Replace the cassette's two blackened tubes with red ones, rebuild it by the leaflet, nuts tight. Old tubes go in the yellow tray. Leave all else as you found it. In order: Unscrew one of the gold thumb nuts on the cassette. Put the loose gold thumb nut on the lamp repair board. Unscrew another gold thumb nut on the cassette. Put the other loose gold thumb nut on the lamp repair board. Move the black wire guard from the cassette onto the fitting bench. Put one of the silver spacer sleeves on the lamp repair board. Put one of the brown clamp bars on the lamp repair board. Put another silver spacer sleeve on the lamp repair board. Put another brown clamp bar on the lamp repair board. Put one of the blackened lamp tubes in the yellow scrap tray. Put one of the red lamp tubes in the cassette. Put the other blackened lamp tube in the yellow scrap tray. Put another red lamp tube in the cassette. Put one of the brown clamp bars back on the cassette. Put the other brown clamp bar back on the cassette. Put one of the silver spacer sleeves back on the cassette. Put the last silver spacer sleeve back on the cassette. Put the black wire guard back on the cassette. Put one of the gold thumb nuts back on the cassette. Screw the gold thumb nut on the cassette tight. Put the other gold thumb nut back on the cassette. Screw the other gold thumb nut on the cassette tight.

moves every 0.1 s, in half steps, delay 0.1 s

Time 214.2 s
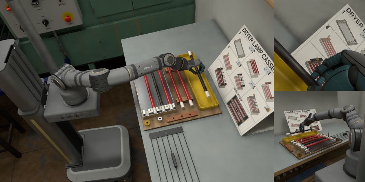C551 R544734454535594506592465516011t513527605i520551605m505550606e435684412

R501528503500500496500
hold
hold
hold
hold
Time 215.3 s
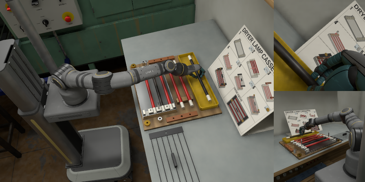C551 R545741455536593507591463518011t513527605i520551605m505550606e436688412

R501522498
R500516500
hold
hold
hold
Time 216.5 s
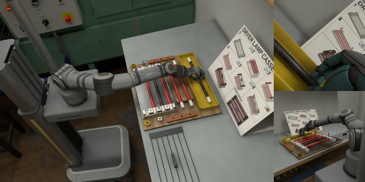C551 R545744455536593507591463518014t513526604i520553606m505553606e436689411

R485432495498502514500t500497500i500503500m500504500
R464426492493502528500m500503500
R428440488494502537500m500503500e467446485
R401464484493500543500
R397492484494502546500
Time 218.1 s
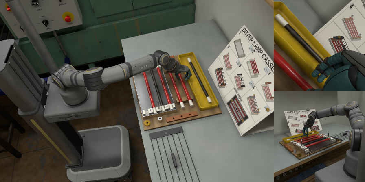C551 R524738451500600500599500517021t513523604i520556606m505557606e430677409

R500528500
R501532498t500503500i500496500m500496500
R501526498t500506500i500494500m500494500
R501518498i500494500m500494500
Rt500505500i500494500m500495500
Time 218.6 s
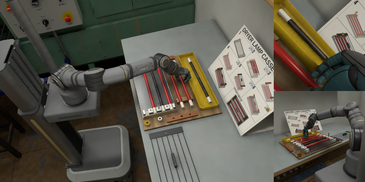C551 R524742451501600500599499517013t512526605i520551606m505551605e430678409

Rt500502499i500498499m500499499
Rt501508497i499497498m500497498
R498502499t502514496i499495498m500495498e500506496
R500486500t502515495i499494498m500495498e498504495
R500462500
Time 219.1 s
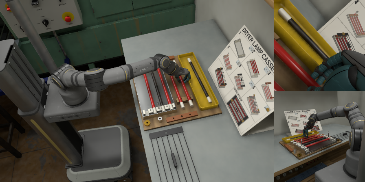C551 R524743451501600500599499517011t513527604i520550605m505550605e430679409

R498428499t501513496m500494497
R488400497
R460390492
R426394487e431438472
R388422480e401432456
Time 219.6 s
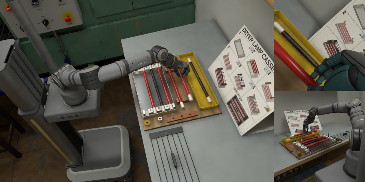C551 R521728451501600500599499517010t513528604i520551605m506550605e427674408

R356452476e376434448
R337480471e358438450
R328496472e348452457
R328510472e345470462
R334524472
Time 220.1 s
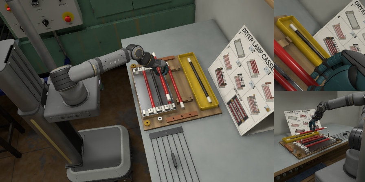C551 R493720446501600500599499517010t513528604i520550605m506550605e404661399

R363554477
R396582482
R438590491
R469578496
R487552498
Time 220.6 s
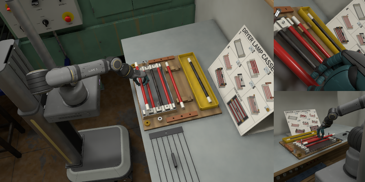C551 R471732442501600500599499517010t513528604i520550605m506550605e382659396

hold
hold
hold
hold
R502504501
R502508501497500501500
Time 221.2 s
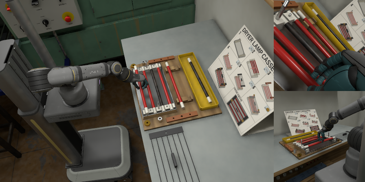C551 R470737442500600500599500517010t513528604i520550605m506550605e383658397

R502512501
R500516500
R500518500498500499500
R500518500
R500516500
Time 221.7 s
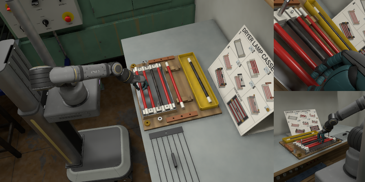C551 R470740442500600498599500517010t513528604i520551605m506550605e385657398

R502512501
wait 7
Rt502513496
hold
hold
Rt501507498i499497499m499497499
Rt499500500i500499500m500499500
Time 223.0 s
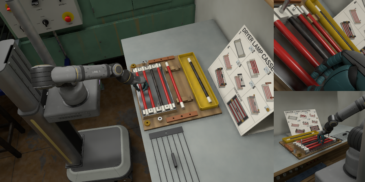C551 R470741442500600498599500517010t513527604i520551605m506550605e386656399

R502498501t500499500i500501500m500501500
R503494499t500499500i500502500m500502500
R503476499t500498500i500503500m500503500
R506456501t500498500i500503500m500503500
R522440504502500501500t500498500i500503500m500503500
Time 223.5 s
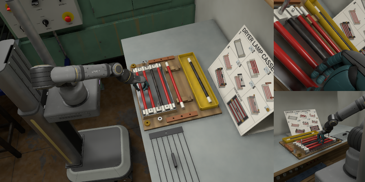C551 R470739442500600498599500517016t513525605i520553605m506553605e386656399

R545436508t500498500
R576450512e557512496
R598472517502500501500m500501500
R596500517
R580520513
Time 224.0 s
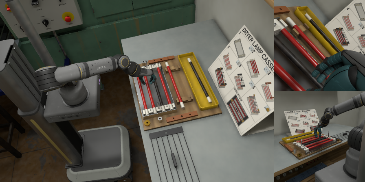C551 R481730444500600499599501517021t512523605i520556605m506556605e391658398

R549532508
R525536503501500498500
R509528500
R503516499
hold
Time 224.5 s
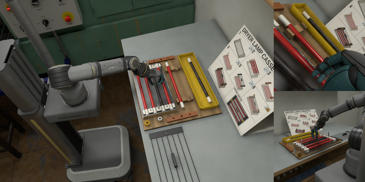C551 R489735445500600500599500517021t512523605i520556605m506556605e402660400

hold
hold
R500508500
R500518500
R502530501
R502534501t500503500i500497500m500497500e515510496
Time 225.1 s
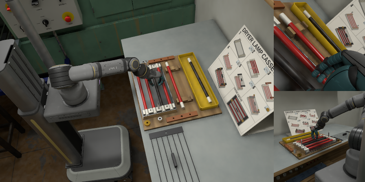C551 R489738445500600500599500517021t512523605i520556605m506556605e403660400

R500528500t500506500i500494500m500495500e513510495
R500520500m500495500e509508495
Rt500505500i499494500m500495500e503504499
Rt500501500i499498500m500499500
Rt501507498i499496499m499498499
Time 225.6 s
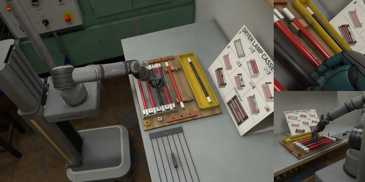C551 R490742446500600500599500517013t512526605i520551606m506551606e405661400

R499500497t502512496i499494498m499496498
R499484497t502515495i499493497m499494497
R501464498
R500442500t501514495i498491497m500493497
R504432502
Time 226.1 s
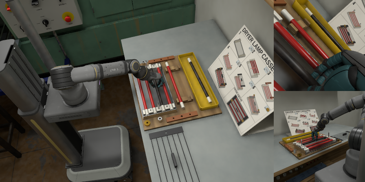C551 R489739445500600500599500517011t513528604i520551606m505551605e404661400

R522438504
R549450508
R588466515
R620480521e601546521
R643490525e620560532
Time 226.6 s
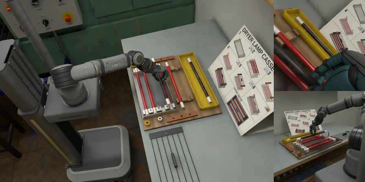C551 R498728447500600500599500517011t512527604i520551606m505551605e405661401

R655498529e628574547
R659502529
R657510528
R643526525
R619546521
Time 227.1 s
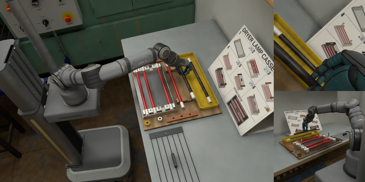C551 R527728452499600500598501517011t512527604i520550606m505551605e429674410

R579558515
R545558508
R519540502
R507522499
hold
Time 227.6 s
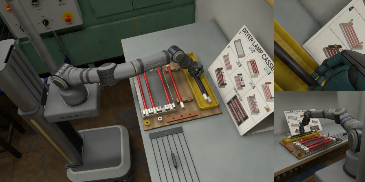C551 R540738455500600500599500517011t512527604i520550606m505551605e441687423

hold
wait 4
R498496499
hold
hold
hold
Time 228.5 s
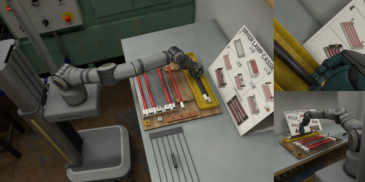C551 R540738455500600500599500517011t512527604i520550606m505551605e440687422

hold
R499502497502504501500
R500508496502506501500
R500516496
R500522496
R499526497e503514495
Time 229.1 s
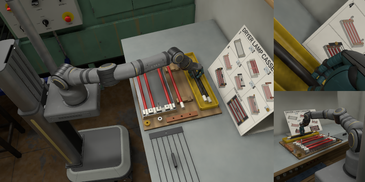C551 R540740454500600501599500515011t512527604i520550606m505551605e441687422

R501524498e503518495
R500520500e502514496
R500514500
R500508500
hold
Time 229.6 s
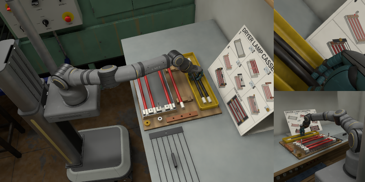C551 R540743454500600501599500514011t512527604i520550606m505550605e441689422

hold
R500504500t502511497i500494498m500496499
R500502500t500504499i500498499m500499500
R500500500t500499500i500501500m500501500
R500494500i499502500m500501500
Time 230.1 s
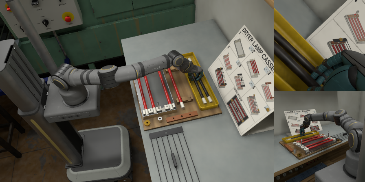C551 R540743454500600501599500514012t512526605i520550606m506551605e441689422

R498472499t500499500i499502500m500502500
R494446499t500501500i499500500m500501500
R471428495t500498500i500503500m500503500
R441426490500498500500i500504500m500503500
R400444482i501504500m500503500e428420422
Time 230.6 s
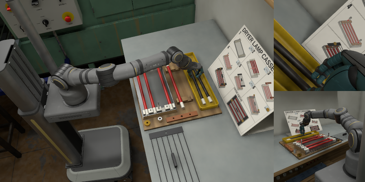C551 R538736454500600501599500515017t512524605i519553606m506553605e440686421

R370468476500496500500t501499500e407414412
R365498476499496502500e405428420
R383520480e419444442
R422536487e450472465
R457542493
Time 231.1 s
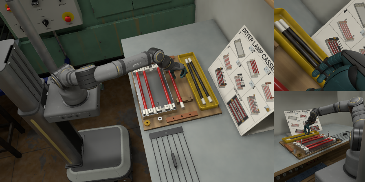C551 R516732450501600500599499517021t513523605i520556606m506556605e424671407

R481534498
hold
hold
R500502500500498500500
hold
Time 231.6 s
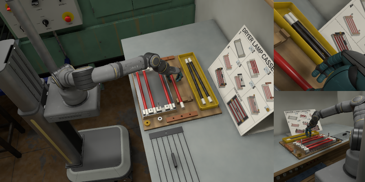C551 R513737449500600500599500517021t513523605i520556606m506556605e421670405

hold
hold
R502508501
R502518501
R503530499500502500500
R503536499t500504500i500496500m500498501
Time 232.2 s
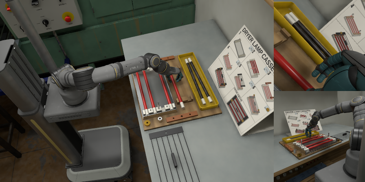C551 R513738449500600500598500518021t513523605i520556606m506556605e422671405

R501530498t500506500i500494500m500496501
R500518500t500506500i500494500m500495500
R500508500t500501500i500493500m500494500
Rt500502499i500497499m500498499
Rt501508497i499496498m499497498
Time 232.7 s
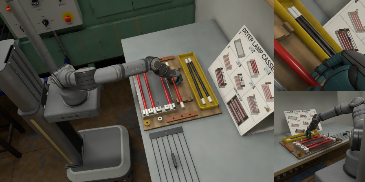C551 R513743449500600500599500517013t513526605i521551606m506552606e423672405

R500500500t501514496i498495498m499496498
R500484500t502516495i498493498m499494498
R498462499m500494498
R490440498i499492497e479482492
R471430495
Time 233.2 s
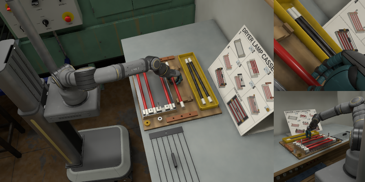C551 R513741449500600500599500517011t513528604i520551606m505551606e423671405

R434438489500498500500
R398456483
R381482479e397446475
R383506480e405456482
R416526487e437476488
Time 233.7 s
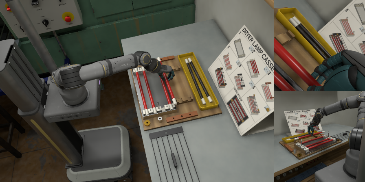C551 R498731447501600500598499517011t513528604i520551606m506551606e406661401

R451538492
R479532497
hold
hold
hold
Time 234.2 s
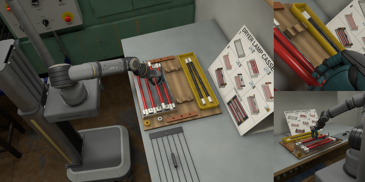C551 R490736445500600500598500517011t513528604i520551606m506551606e402659401

hold
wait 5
R501504498498502499500
R501508498496504500500
R500516500
R500520500
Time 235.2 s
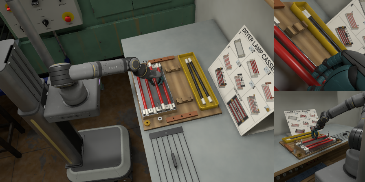C551 R490737445500600499599500516011t513528604i520551606m506551606e403659401

R500522500
R500520500
R500516500
R502514501
hold
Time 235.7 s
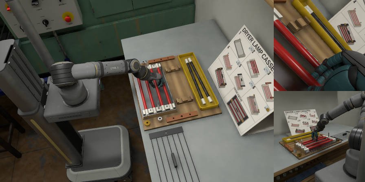C551 R490741445500600498599500516011t513528604i520551606m506551606e405659402

hold
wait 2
R500500500t501507498i499496499m500497499
R500498500t499500500i500499500m500499500
R500496500t500499500i500501500m500501500
R501494498500502500500t500499500i500502500m500502500
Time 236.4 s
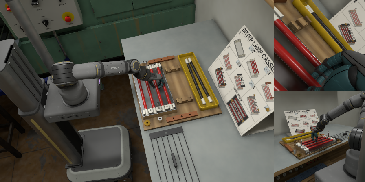C551 R490742445500600498599500516013t512526605i520551606m506552606e405659403

R503480495500514500500t500499500i500502500m500503500
R509466486500528500500t500501500i500499500m500499500
R523460460500554500500t500496500i500505500m500504500
R541464431500576500500t500492500i500509500m500508500e512480535
R560474402501594498500e530496530
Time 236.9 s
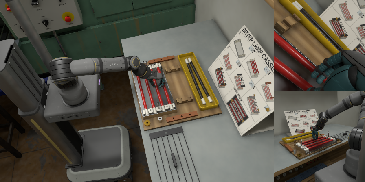C551 R491737442499600498600501499019t512524605i520555606m506555606e404656405

R570484385501600498500e550512521
R577492375501604498500e564528515
R577498370500604500500e576542512
R578502369498606499500e587558512
R576508372498604499500e593572518
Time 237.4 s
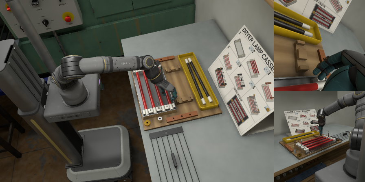C551 R505734420499600500578501437032t512518605i520562606m506562606e413658409

R567516386498604499500e598584526
R553526406498600499500e594590535
R534536438498576499500e574578531
R518540466496548498500
R506532487
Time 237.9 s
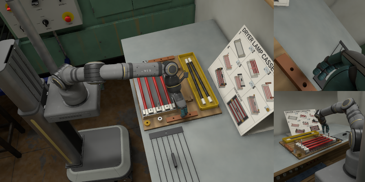C551 R517739400500600501522501402032t512517605i520562606m506562606e432675414

R502520496
hold
R500504500500502500500
hold
R500500500
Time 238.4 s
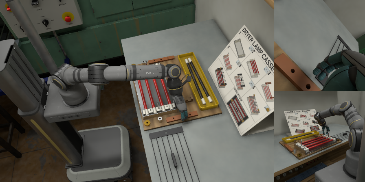C551 R517741400500600500518500402032t512517605i520562606m506562606e433677415

hold
R500500500
R501506498
R499514497
R499522497
R500526500t500505500i500495500m500496500
R500522500t500507500i500493500m500494500
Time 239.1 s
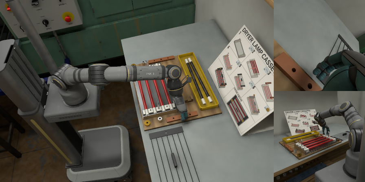C551 R517744400500600500518500402031t512518605i520562606m506562606e434678415

R500514500500498500500i500493500m500494500
Rt500506499i500493499m500493499
R500504500t501502499i500497499m500498499
Rt501508498i499495498m499496498
Rt501514496i498493498m499494497
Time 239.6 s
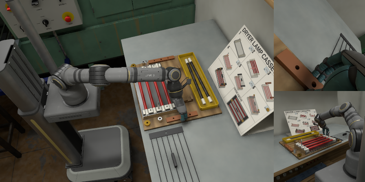C551 R517746400500600500519500402021t513522605i521555606m506555606e434679415

Rt502518495i498491498m499492497
R500498500t502517495
R500480500i499491497
R497454501
R493414501
R485380504500502500500e473450505
R467362513e459434503
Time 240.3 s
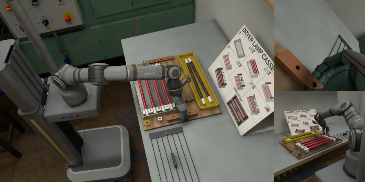C551 R517741400500600500519500402019t512523604i520555605m505555605e433676415

R446362521e443420499
R414392532e419408497
R388430540e403404499
R380474543
R389506538499502502500
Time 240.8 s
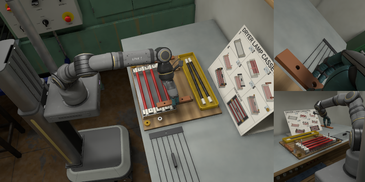C551 R505718404501600500518500402019t512523604i520555605m505555605e421661415

R421530527
R456540514
R481534507
hold
hold
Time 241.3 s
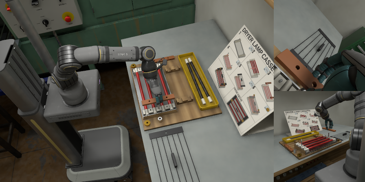C551 R491721409500600500517500402019t512523604i520555605m505555605e410652417

hold
hold
Rt501517495m500493498
hold
R501500498502500501500
